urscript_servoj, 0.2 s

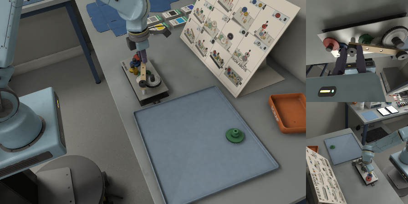R joints -26 32 -37 103 7 62 140, 556 -4 85, 1 0 -100, 4 -100 0, 23. Torso joints 405. Base. Camera 396 -674 589, 16 67 -73, 92 -36 -12
servoj([-0.4461, 0.5605, -0.6398, 1.7907, 0.1205, 1.0767, 2.4438])
rq_move(172)
set_torso([0.405])
set_base([0.000, 0.000, 0.0000])

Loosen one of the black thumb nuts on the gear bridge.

servoj([-0.3407, 0.5397, -0.4871, 1.7679, 0.0301, 1.0596, 2.0148])
rq_move(206)
